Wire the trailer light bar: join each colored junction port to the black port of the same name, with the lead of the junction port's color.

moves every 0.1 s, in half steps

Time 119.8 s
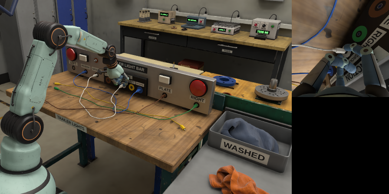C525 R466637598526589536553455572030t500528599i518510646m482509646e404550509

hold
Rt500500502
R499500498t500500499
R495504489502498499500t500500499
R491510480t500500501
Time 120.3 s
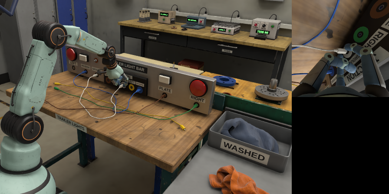C525 R465637598526589537552455572031t500528600i518511647m481511647e403549508

R489512474503498497500
R487510475503496497500t500500502
R491506484
Rt500500501
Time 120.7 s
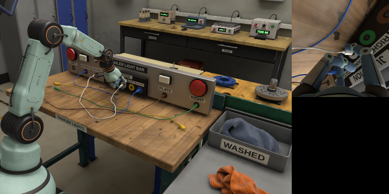C525 R463639593527588539550452572031t500528602i518511647m481511647e401547505

Rt500500499
hold
Ri499499500m502499500
Rt500500501i497498499m504498499
hold
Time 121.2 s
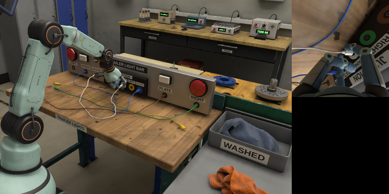C525 R463639593527588539550453573029t500528602i517510646m484509646e401547505

Ri497498498m504498498
Ri497498498m503498498
Rt500500499i497498498m503498498
Ri497498498m503498498
Ri497498498m503498498
Ri497498498m503498498
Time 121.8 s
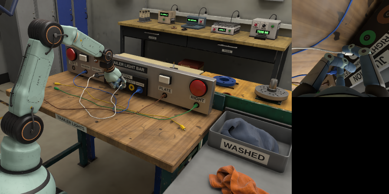C525 R463639593527588539550453573021t500528601i512507643m489506643e401547505

Ri497498498m503498498
Rt500499500i497498498m503498498
Ri497498498m503498498
Ri497498498m503498498
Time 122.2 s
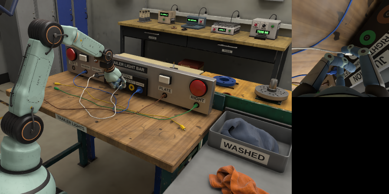C525 R463639593527588539550453573017t500527601i510505641m491505642e401547505

Rt500500499i497498498m503498498
R499498503i497498498m503498498
R499496507
R503496512t500499500i497499498m503498498
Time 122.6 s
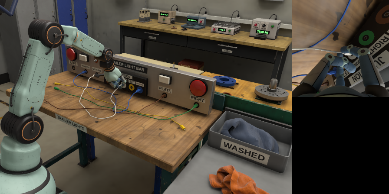C525 R463639594527588539550453573015t500527600i509504640m491503641e401548505

R508498514i496499498m504499498
R511500515i496500498m504500498
R512500517t500500499i496501498m504501498
R515500520i498502500m502502500
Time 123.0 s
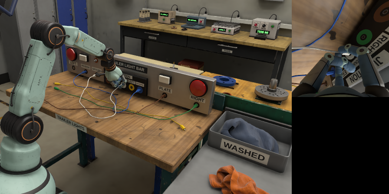C525 R464639596527588538550453573013t500526600i508498638m492498638e403549507

R515500520m501504501
R516500521t500500498i499506502
R516500521m500507503
Rt500501500i498508502m503508502
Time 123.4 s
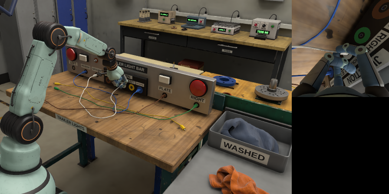C525 R466639598527588538550453573018t500527598i508491635m492492636e404550509

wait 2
R508502514
R507502512
R501502502
R492502492t500500501
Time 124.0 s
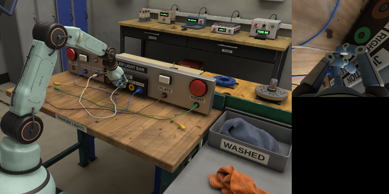C525 R466639598527588538550453573017t500528599i508493636m492493636e404550508

R493502494
Ri497505500m504505500
R501500502t500500502m505503499
hold
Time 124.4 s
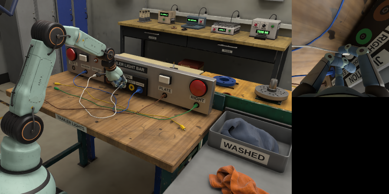C525 R465639597527588539550453573014t500528601i508498638m492498639e403549507

Ri509505503m492504502
Rt500500498i507504499m493503499
Rm493503499
Ri506504499m493504499
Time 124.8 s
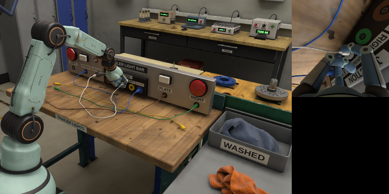C525 R465639597527588539550453573022t500528600i514502637m485501638e403549507

Ri511508505m490508504
Ri505507505m495507505
Rt500500501i499505504m501505504
Rt500500502i496502503m503503503
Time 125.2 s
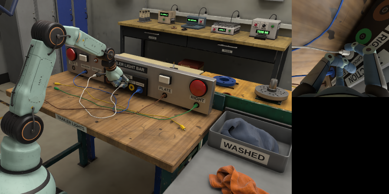C525 R465639597527588539550453573031t500528600i519509642m480509642e403549507

Ri498501503m502502503
Rt500500502i500501503m500502503
Ri502502503m499501503
Rm499501502
hold
R499498498
R491484489
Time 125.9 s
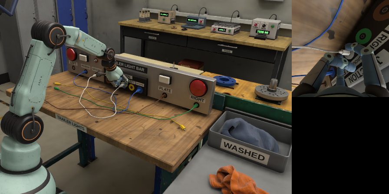C525 R465639597527588539550453573034t500528602i520511647m480511647e403549507

R478470479500496500500
R455466478500486500500
R436468484498472501500
R418480497498458501500
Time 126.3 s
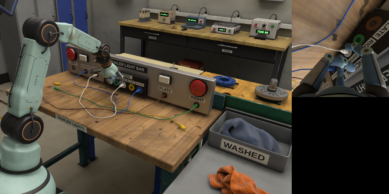C525 R456632593523588541542453578034t500528602i520511647m480511647e397545500

R406494509498446501500
R402500515497442503500
R399500518497440503500
R399500518498440501500
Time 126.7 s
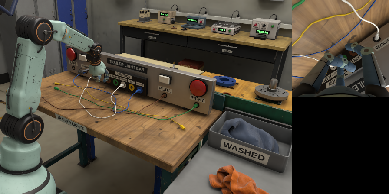C525 R434631595504589545507455589034t500528602i520511647m480511647e394543496

R399500518498440501500
R399500518498440501500
R399502518498440501500
R399502518498440501500
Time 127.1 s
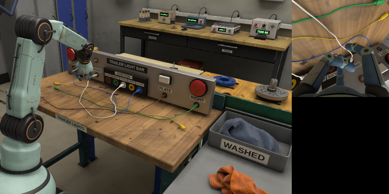C525 R412631599485590541467456584034t500528602i520511647m480511647e394543497

R399502518498440501500
R393506521498442501500
R391512520498448501500
R402516517498460501500
